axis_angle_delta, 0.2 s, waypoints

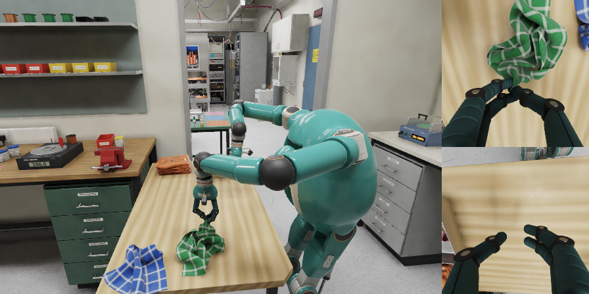R 349 -178 136, 11 -6 -99, 2 100 -6, 28, tips 0 -23 145, 12 22 147, -12 22 147. L 506 149 103, 0 0 -100, 99 -16 0, 0, tips 0 2 141, 12 -9 145, -12 -1 143. Base. Camera 535 974 668, -10 -94 -32, -99 11 -2

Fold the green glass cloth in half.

right position: 0.4 0.0 0.2; rotation: 0.58 0.58 -0.58 3.5; gripper: 2.9; thumb: 0.0 0.0 0.0; index: 0.0 0.0 0.0; middle: 0.0 0.1 0.0
left position: 0.0 0.0 1.8; thumb: 0.0 -1.9 -1.2; index: 0.0 2.3 -1.2; middle: 0.0 1.3 -0.8
base: 0.0 0.0 0.0
